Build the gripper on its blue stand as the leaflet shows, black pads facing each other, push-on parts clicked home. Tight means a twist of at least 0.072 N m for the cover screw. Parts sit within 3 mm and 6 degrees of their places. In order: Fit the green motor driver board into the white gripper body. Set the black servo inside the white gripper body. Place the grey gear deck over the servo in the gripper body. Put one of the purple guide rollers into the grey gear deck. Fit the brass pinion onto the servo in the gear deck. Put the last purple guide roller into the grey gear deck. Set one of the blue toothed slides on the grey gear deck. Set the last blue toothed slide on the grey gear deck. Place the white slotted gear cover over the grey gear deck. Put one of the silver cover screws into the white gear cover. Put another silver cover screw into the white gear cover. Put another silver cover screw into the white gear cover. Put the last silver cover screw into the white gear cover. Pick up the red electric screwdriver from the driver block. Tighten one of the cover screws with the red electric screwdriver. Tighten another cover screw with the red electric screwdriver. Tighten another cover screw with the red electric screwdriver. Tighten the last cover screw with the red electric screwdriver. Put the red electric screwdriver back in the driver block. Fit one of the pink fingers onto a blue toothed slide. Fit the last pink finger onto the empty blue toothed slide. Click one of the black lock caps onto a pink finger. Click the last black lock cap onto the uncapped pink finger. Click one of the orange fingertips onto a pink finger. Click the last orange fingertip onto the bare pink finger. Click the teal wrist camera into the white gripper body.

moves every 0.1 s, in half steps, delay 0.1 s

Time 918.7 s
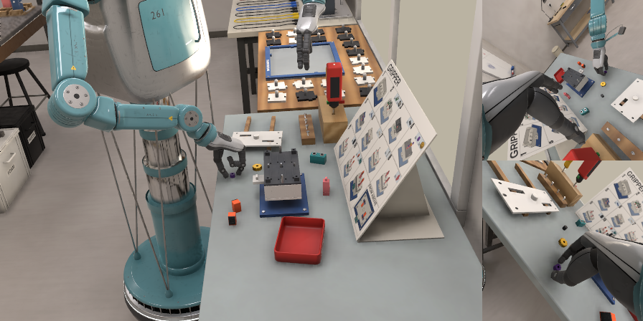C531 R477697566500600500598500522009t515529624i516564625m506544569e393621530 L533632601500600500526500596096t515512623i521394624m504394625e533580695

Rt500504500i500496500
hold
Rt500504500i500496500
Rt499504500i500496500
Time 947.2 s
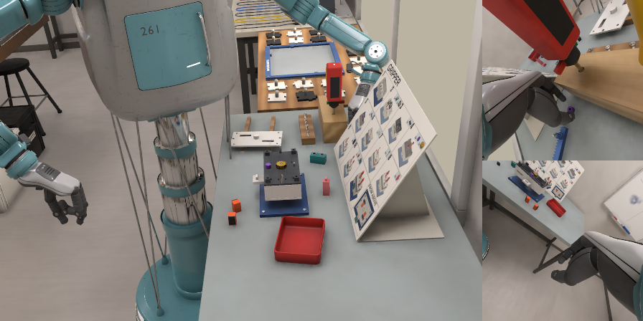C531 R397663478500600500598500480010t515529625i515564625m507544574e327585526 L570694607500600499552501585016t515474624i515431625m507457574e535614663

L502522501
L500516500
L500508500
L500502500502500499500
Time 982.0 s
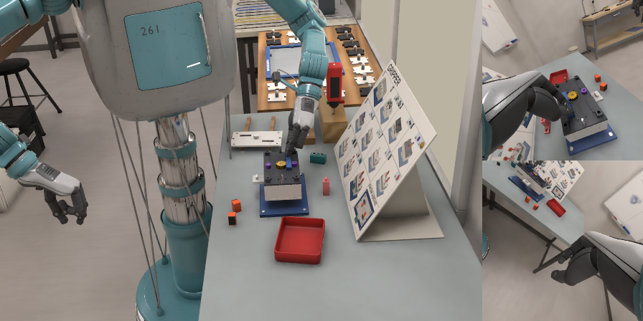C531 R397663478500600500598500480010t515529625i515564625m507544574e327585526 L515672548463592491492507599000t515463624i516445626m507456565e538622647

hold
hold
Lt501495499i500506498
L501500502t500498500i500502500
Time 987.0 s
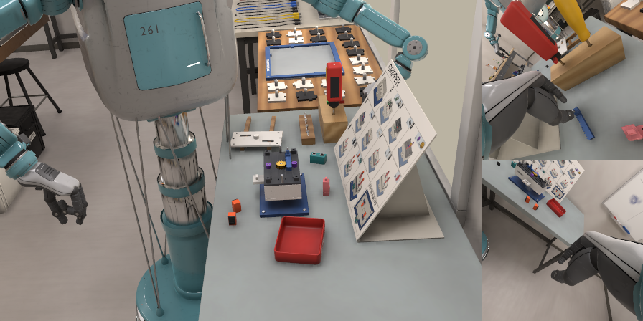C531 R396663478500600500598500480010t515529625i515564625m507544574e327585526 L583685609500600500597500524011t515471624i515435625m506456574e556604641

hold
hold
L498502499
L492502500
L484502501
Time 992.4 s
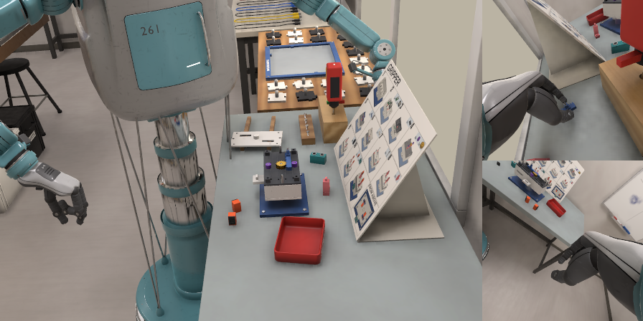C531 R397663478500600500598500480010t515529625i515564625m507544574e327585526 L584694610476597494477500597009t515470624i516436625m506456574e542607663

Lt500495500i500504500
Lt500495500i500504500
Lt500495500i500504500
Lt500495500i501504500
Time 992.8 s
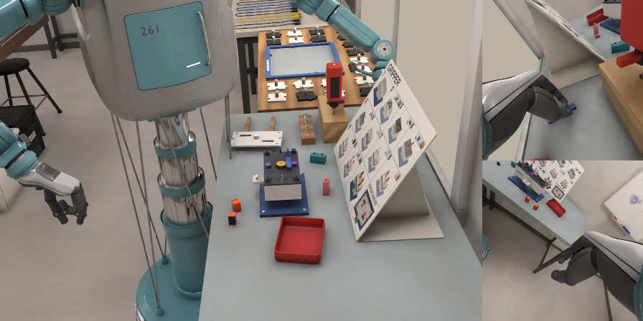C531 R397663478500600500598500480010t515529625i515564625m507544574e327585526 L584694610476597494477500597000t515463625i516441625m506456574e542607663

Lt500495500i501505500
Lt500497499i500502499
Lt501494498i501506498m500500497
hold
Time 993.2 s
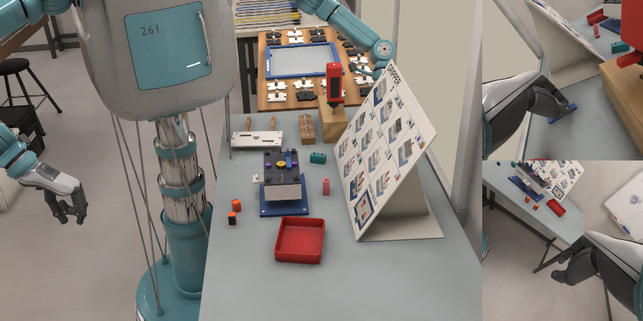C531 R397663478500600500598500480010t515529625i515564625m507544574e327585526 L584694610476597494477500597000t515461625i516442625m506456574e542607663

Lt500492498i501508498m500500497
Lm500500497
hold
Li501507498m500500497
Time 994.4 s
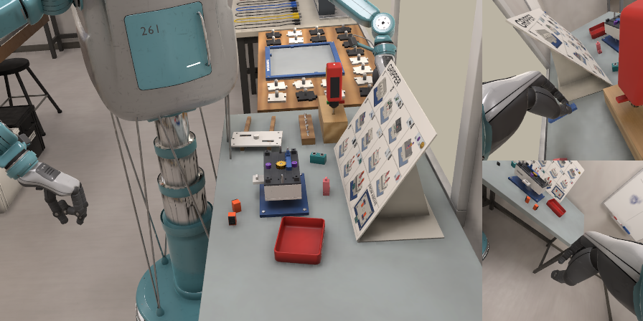C531 R397663478500600500598500480010t515529625i515564625m507544574e327585526 L584669609477597494477500597000t515461625i516443626m506456566e542591674

L498416501499514502500e483506512
L493436496497524503500t502493498m500500499e495514497
L484452490495532506500e507516488
L473466485495536506500e510518484
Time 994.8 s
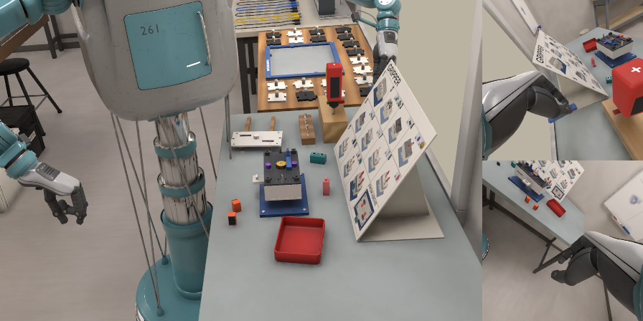C531 R397663478500600500598500480010t515529625i515564625m507544574e327585526 L582655609475597496490502600000t515461625i516443626m506456566e540592676

L465472481497536505500e509518483
L456482480497536505500
L452490479498538507500
L447496477498538507500
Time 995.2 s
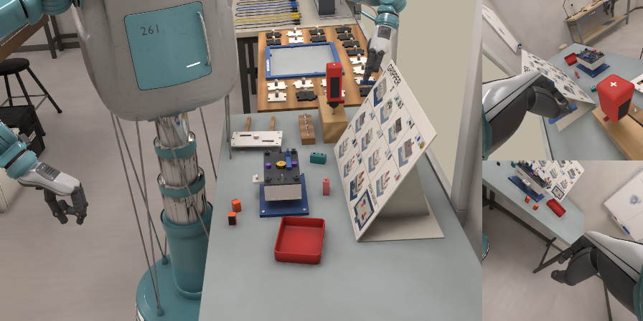C531 R397663478500600500598500480010t515529625i515564625m507544574e327585526 L574650605471596501517504598000t515461625i516443626m506456566e541595673

L444498475497536505500
L440502476497536505500
L439506477499536504500e519492486
L434512474499536504500e522490483
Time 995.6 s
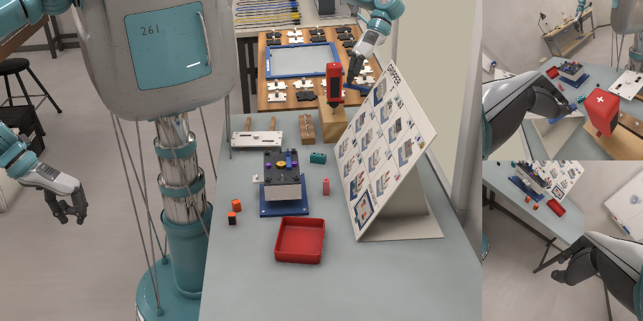C531 R397663478500600500598500480010t515529625i515564625m507544574e327585526 L560650600469595509546506588000t515461625i516443626m506456566e545594669

L429516474499536504500
L423518474499536504500
L417520475499536504500
L411526475499536502500
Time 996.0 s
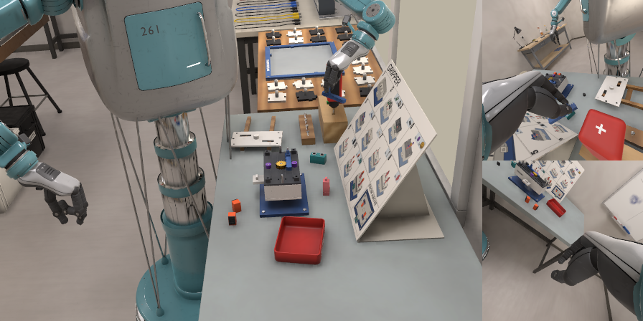C531 R397663478500600500598500480010t515529625i515564625m507544574e327585526 L543654595470594518568508573000t515461625i516443626m506456566e550594664

L404530473500534500500
L400534474500532500500
L401536476498528501500
L401538476498522499500
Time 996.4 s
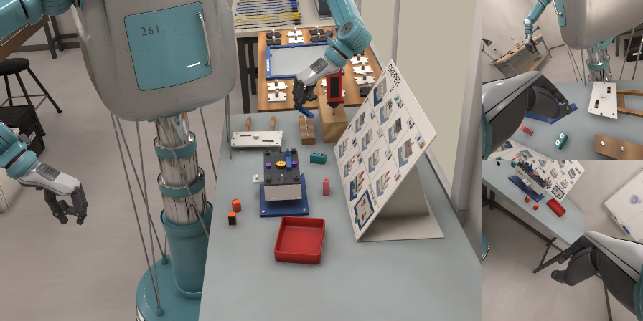C531 R397663478500600500598500480010t515529625i515564625m507544574e327585526 L522662591475594525584508554000t515461625i516443626m506456566e553597656

L399540479497518497500
L400542481496514495500
L403544484496512495500
L404546486496508495500
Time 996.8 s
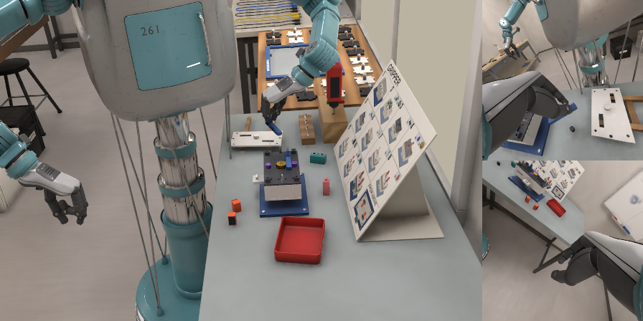C531 R397663478500600500598500480010t515529625i515564625m507544574e327585526 L501671587482595526590505543000t515461625i516443626m506456566e547612650

L406548487496504493500
L414550491496502493500
L422550493496500493500
L438548496496498493500
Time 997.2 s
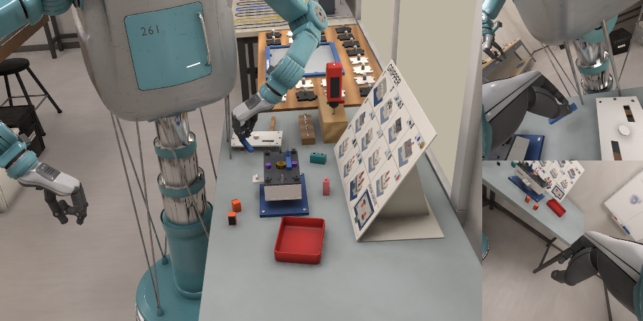C531 R397663478500600500598500480010t515529625i515564625m507544574e327585526 L484680586486596525591502541000t515461625i516443626m506456566e539621647

L456546499496496493500
L475540499
L490532501
L498518501
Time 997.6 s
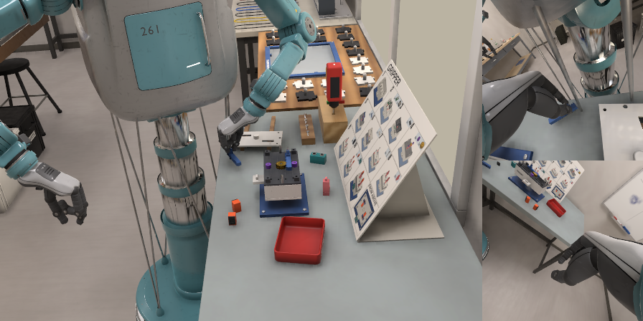C531 R397663478500600500598500480010t515529625i515564625m507544574e327585526 L476690585490597522590500543000t515461625i516443626m506456566e530628646

hold
L502500499
hold
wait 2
L501502502494500502500
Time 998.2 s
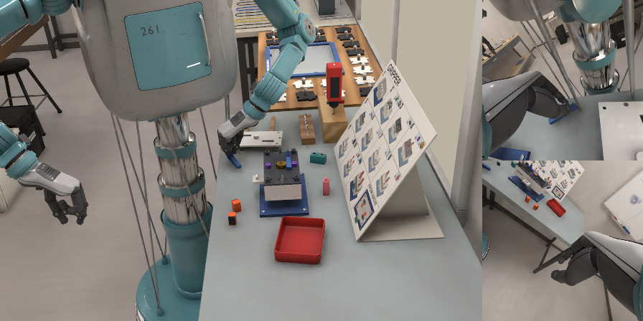C531 R397663478500600500598500480010t515529625i515564625m507544574e327585526 L476691585490597522590500543000t515461625i516443626m506456566e530628646

L501506504490500503500
L501508504492500502500
L501510502
L500510500
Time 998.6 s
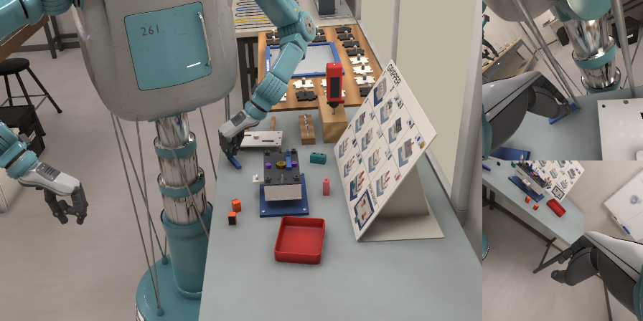C531 R397663478500600500598500480010t515529625i515564625m507544574e327585526 L477693586488598517590503543000t515461625i516443626m506456566e531627648

L498508499
L500506500
L500504500
hold
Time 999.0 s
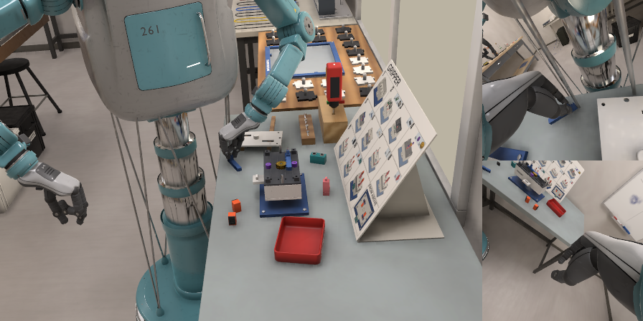C531 R397663478500600500598500480010t515529625i515564625m507544574e327585526 L476694586488598517590504543000t515461625i516443626m506456566e530628648

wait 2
Lt500495498i501505498
Lt500498499i500502499
L500500500t500501500i500499500
Lt500501500i500499500
Lt500502500i500498500
Lt500502500i499497500
Lt500507500i499495500m500500501
Lt500505500i499497500m500502503
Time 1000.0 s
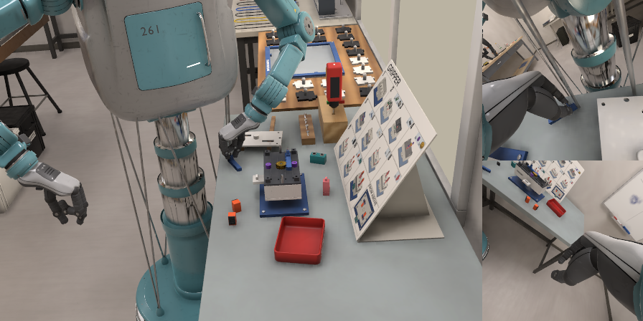C531 R397663478500600500598500480010t515529625i515564625m507544574e327585526 L476694586488598517590503543001t515464625i515440626m506456566e530628648

Li500499500m500502504
Li500501500m500502504
Lm500500502
Lt500500499m500500502
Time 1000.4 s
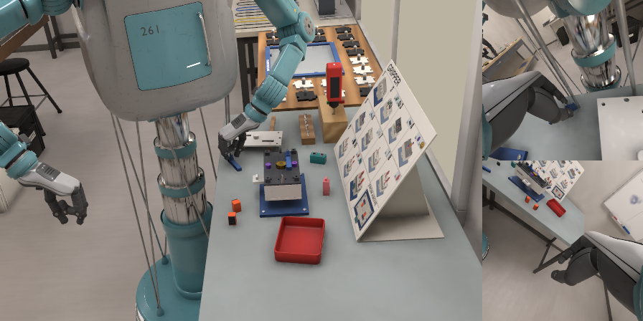C531 R397663478500600500598500480010t515529625i515564625m507544574e327585526 L476694586488598517590503543005t515468624i515438626m506458571e530628648

Lm500500502
Lm500500502
Lm500499502
L500496500
L500480500
L502462499m500499501e505492509
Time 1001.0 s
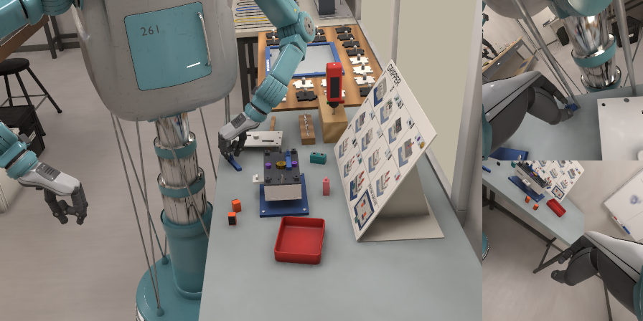C531 R397663478500600500598500480010t515529625i515564625m507544574e327585526 L476693586488598517590503543005t515468624i515439626m507457573e530628648

L507454496499496498500m500499501
L518452490497492497500
L538446480495488497500
L555440468494486495500
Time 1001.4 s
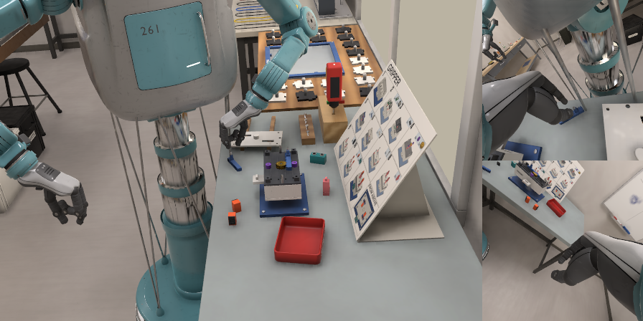C531 R397663478500600500598500480010t515529625i515564625m507544574e327585526 L481682583489598515588503547006t515468624i515439626m507456574e534624650

L565438461494484495500
L571440459494484494500
L576440456494482494500
L578440455494482494500
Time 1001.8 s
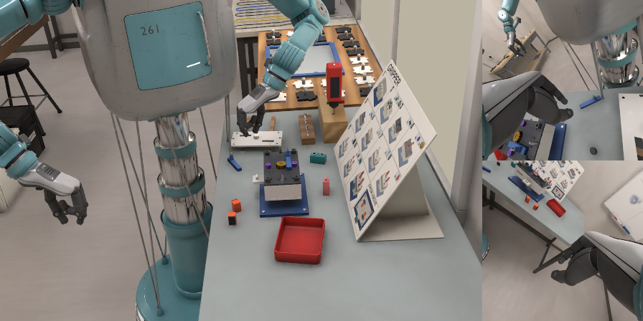C531 R397663478500600500598500480010t515529625i515564625m507544574e327585526 L496668574492599509582502558006t515468624i515439626m507456574e543617648

L576442456494482494500e529474491
L576444456493482492500e526478488
L571446459493484492500
L565450461494486494500
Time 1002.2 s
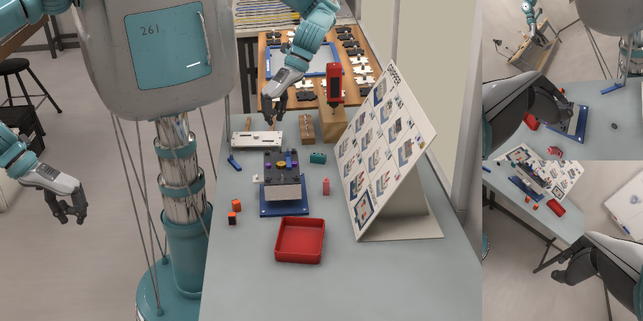C531 R397663478500600500598500480010t515529625i515564625m507544574e327585526 L512656564496600503574501568006t515468624i515439626m507456574e549612646

L556456466496486495500
L546462473496488495500
L536472481496492495500
L525480486499494496500
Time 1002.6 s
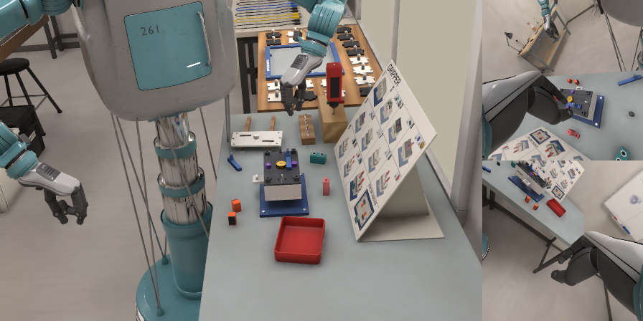C531 R397663478500600500598500480010t515529625i515564625m507544574e327585526 L522648558500600500568500574006t515468624i515439626m507456574e553608643

L512490492
L503496497
L500500500
hold
hold
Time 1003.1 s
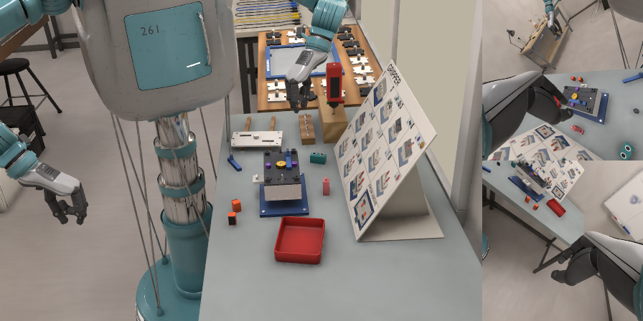C531 R397663478500600500598500480010t515529625i515564625m507544574e327585526 L524646557500600500566500575006t515468624i515439626m507456574e553608642

B499498507
B498496519
B496492533
B494489544
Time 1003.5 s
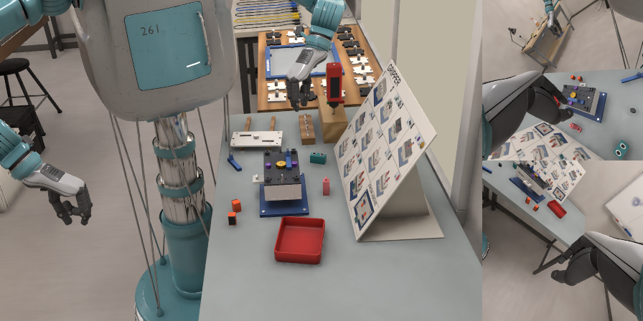C531 R402663476500600500599500485010t515529625i515564625m507544574e329585520 L524647562500600500562500578006t515468624i515439626m507456574e549608649

B493487555
B492485563
B491483569
B491482573
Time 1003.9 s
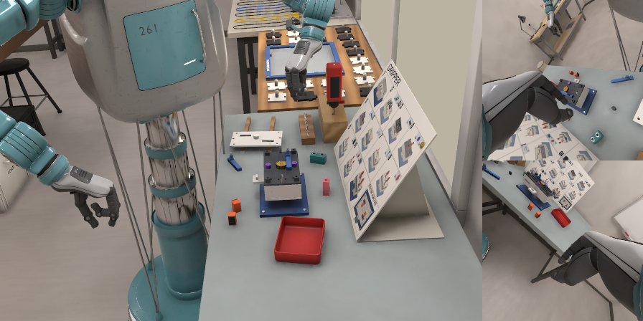C531 R419663473500600500600500504010t515529625i515564625m507544574e340585502 L524647580500600500547500588006t515468624i515439626m507456574e532608670

B492482574
B492483572
B492484567
B492485561
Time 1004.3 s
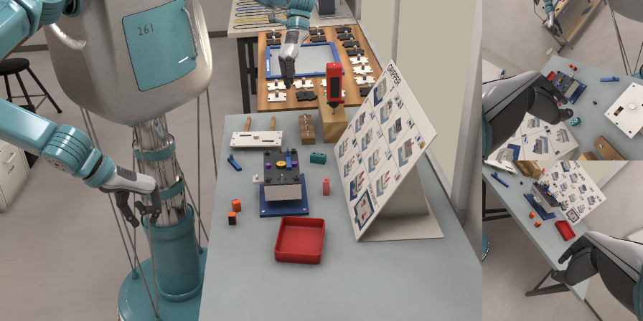C531 R438663472500600500597500523010t515529625i515564625m507544574e352585488 L520646598500600500528500596006t515468624i515439626m507456574e513608686

B493487552
L500500500500500500500 B495490542
B497493529
B498496516
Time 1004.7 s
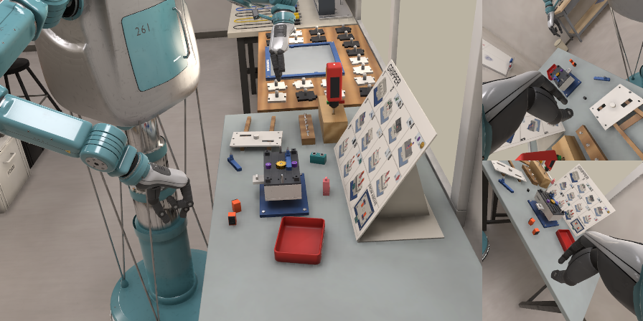C531 R453663475500600500592500538010t515529625i515564625m507544574e368585475 L514646611500600500513500599006t515468624i515439626m507456574e490608699

hold
hold
hold
hold
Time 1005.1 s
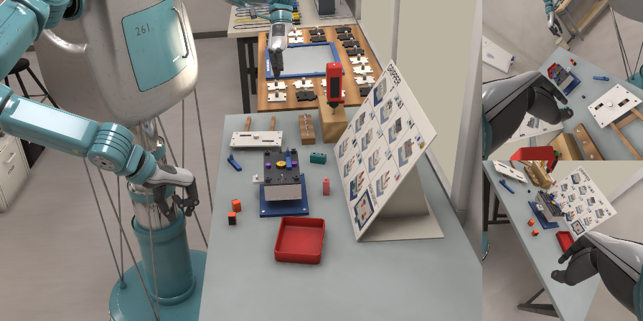C531 R454663475500600500592500539010t515529625i515564625m507544574e369585475 L513646612500600500512500599006t515468624i515439626m507456574e489608699

hold
hold
R503504518500492500500t500499500i500501500
R508508539500484500500
R511510562500476500500
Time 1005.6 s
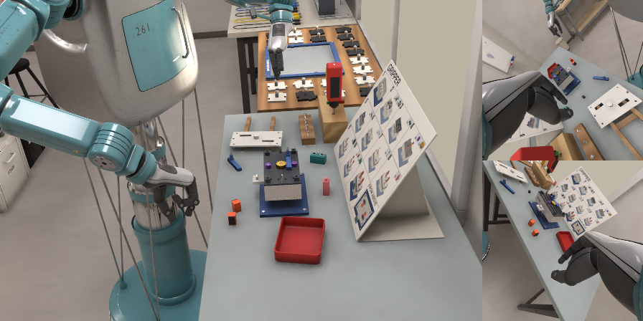C531 R454664478500600500590500543010t515529625i515565625m507544574e370586475 L513646612500600500512500599006t515468624i515439626m507456574e489608699

R512512574500470500500
R515514583500466500500
R517514589500464500500
R518514591500464500500
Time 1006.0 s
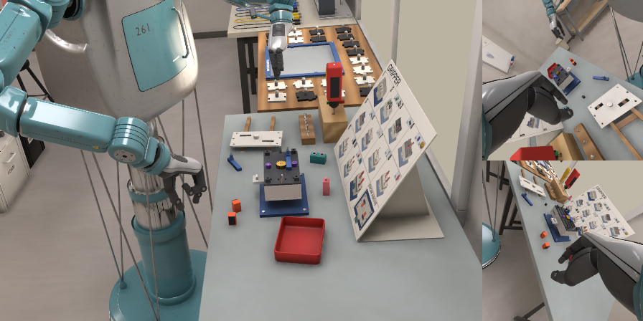C531 R457666494500600500579500562011t515528625i515565625m507544574e376591475 L513646612500600500512500599006t515468624i515439626m507456574e489608699

R516512591500464500500
R515512590501464502500e550524506
R515512590501464502500
R517512589500462500500
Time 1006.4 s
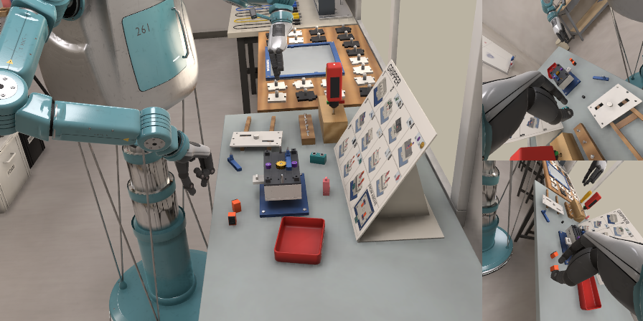C531 R461669513500600500559500581011t515528625i515565625m507544574e386597476 L513646612500600500512500599006t515468624i515439626m507456574e489608699

R518512591502462499500
R518512591502464499500
R516514591500464500500
R515514590500464500500
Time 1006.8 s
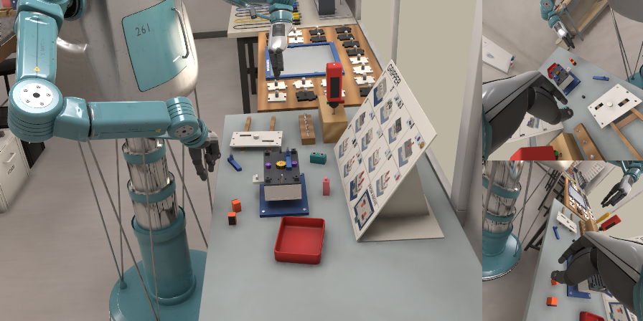C531 R465672532500600500535500594011t515528625i515565625m507544574e400604481 L513646612500600500512500599006t515468624i515439626m507456574e489608699

R515514590500464500500e574522536
R515514590500464500500
R518512591500464500500
R516514591500464500500
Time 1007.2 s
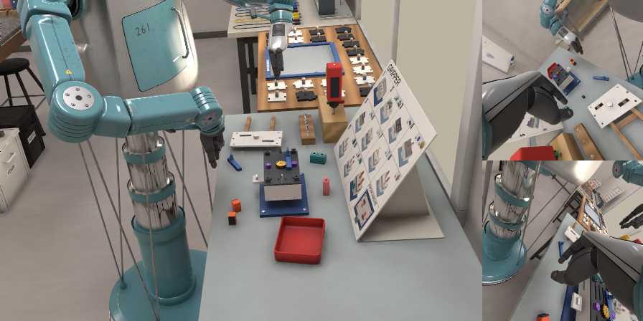C531 R469675552500600500508500600011t515528625i515565625m507544574e416609490 L513646612500600500512500599006t515468624i515439626m507456574e489608699

R515516590500464500500
R516518587500464500500
R516518585500464500500
R514518579500468500500
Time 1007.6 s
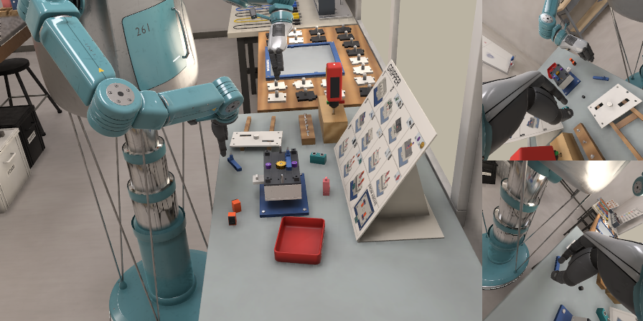C531 R473679571499600500481500598011t515528625i515565625m507544574e431613505 L513646612500600500512500599006t515468624i515439626m507456574e489608699

R510520568502472499500
R508522552501478498500
R507524537499482498500
R504528520
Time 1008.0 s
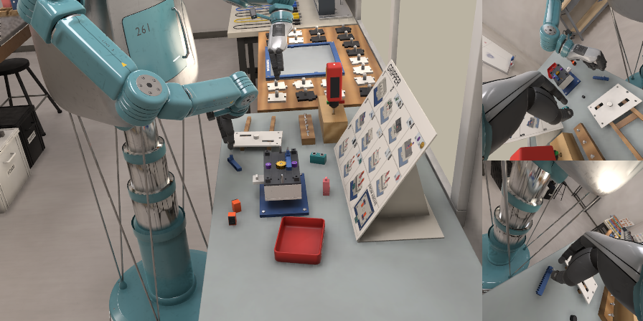C531 R475683584500600500462500593011t515528625i515565625m507544574e438616519 L513646612500600500512500599006t515468624i515439626m507456574e489608699

R502528508500496500500
R500518500
hold
hold
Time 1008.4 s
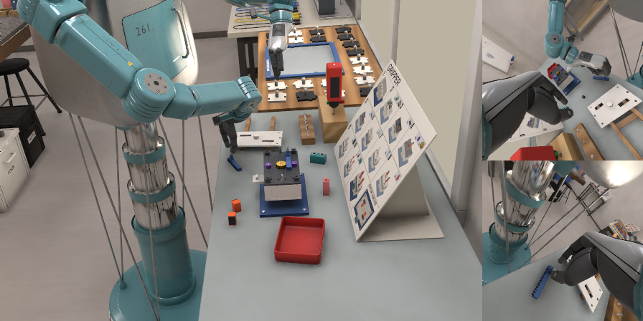C531 R476688586500600500459500591011t515528625i515565625m507544574e439617521 L513646612500600500512500599006t515468624i515439626m507456574e489608699

hold
R501510498
R501520498
R499524498
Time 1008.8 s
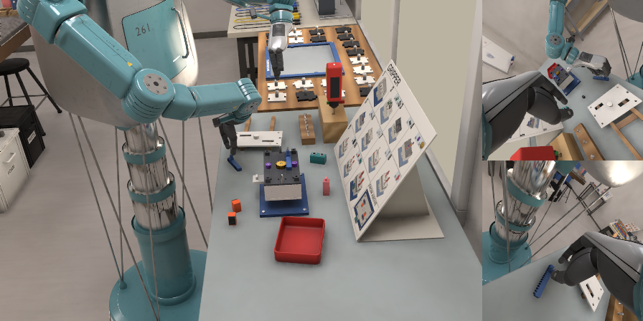C531 R476690585500600500459500591011t515528625i515565625m507544574e438618522 L513646612500600500512500599006t515468624i515439626m507456574e489608699

R500524500
R500520500
R500512500
R500506500
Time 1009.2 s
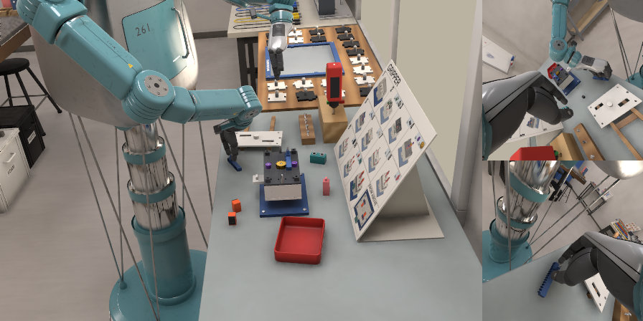C531 R476694585500600500459500591011t515528625i515565625m507544574e438619524 L513646612500600500512500599006t515468624i515439626m507456574e489608699

Re504494499
hold
Rt500504500i500497500
Rt500506500i500495500
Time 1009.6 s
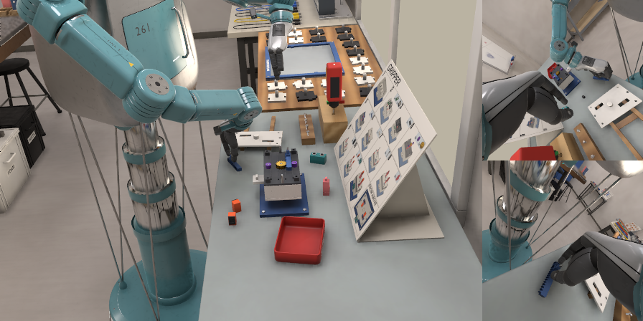C531 R476694585500600500459500591010t515529625i515565626m507544574e438618524 L513646612500600500512500599006t515468624i515439626m507456574e489608699

Ri500495500
Rt500505500i501494500
Rt500505500i501494500
Rt500505500i501494500
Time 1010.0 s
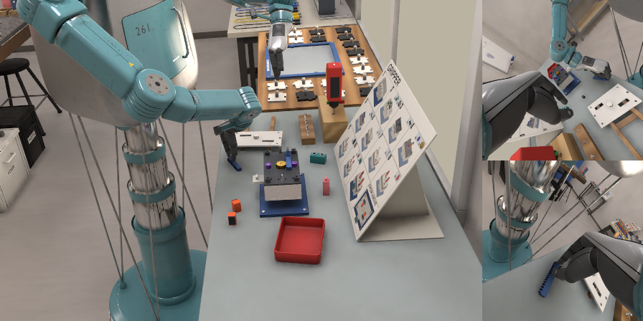C531 R476694585500600500459500591000t515536625i516558626m507544574e438618524 L513646612500600500512500599006t515468624i515439626m507456574e489608699

Rt500505500i501494500
Rt500502499i500497499
Rt501506497i501493497m500500498
Ri501494497m500500497
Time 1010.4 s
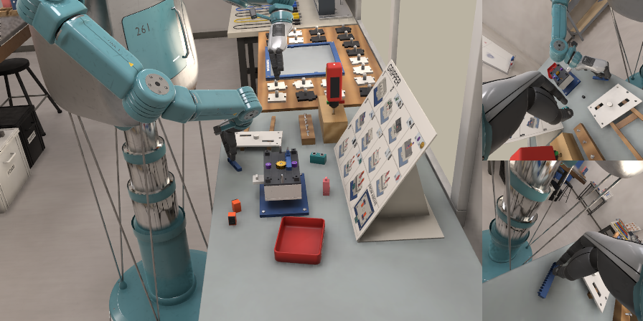C531 R476694585500600500459500591000t515537625i516555626m507544574e438618524 L513646612500600500512500599006t515468624i515439626m507456574e489608699

Rt500509498i501493498m500500497
Rm500500497
hold
Ri501492498m500500497
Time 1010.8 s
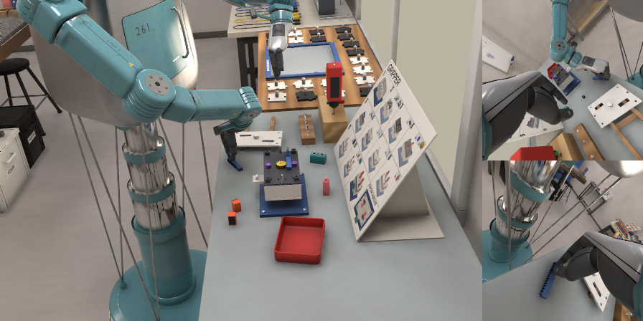C531 R476694585500600500459500591000t515538625i516556626m507544570e438618524 L513646612500600500512500599006t515468624i515439626m507456574e489608699

hold
R500496500m500500497
R500476500500502500500
R501454498502508499500
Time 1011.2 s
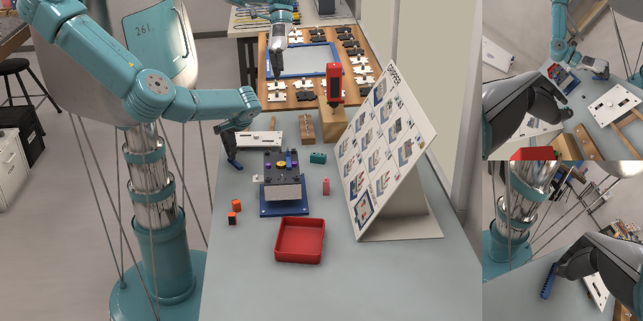C531 R476692585500600500460500591000t515538625i516555626m507544567e438618523 L513647612500600500512500599006t515468624i515439626m507456574e489608699

R503450495504520499500
R503458491506534498500
R504464486508542498500
R505466482510544497500
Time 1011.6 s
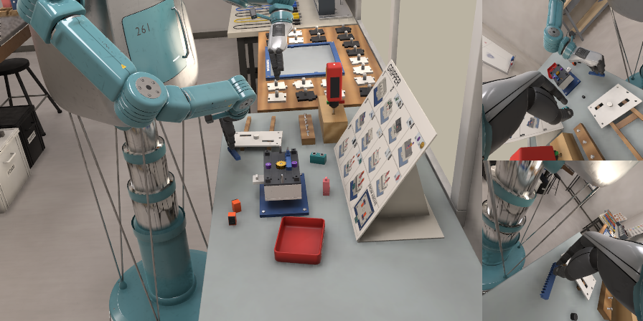C531 R477682584502600503481497598000t515538625i516555626m507544566e434616512 L513646612500600500512500599006t515468624i515439626m507456574e489608699

R506468479508544498500
R507470477506544498500
R507472477505544496500t502507498m500501499
R507474475505544496500e462496459
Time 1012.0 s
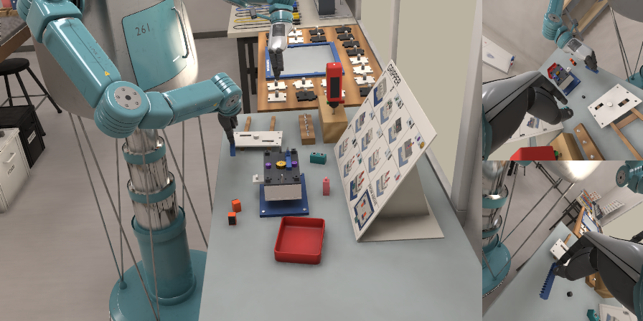C531 R478676579506600507513493599000t515538625i516555626m507544566e425616503 L513647612500600500512500599006t515468624i515439626m507456574e489608699

R509476474505544496500
R511476474503546497500
R509478474501546498500
R511478474501544498500
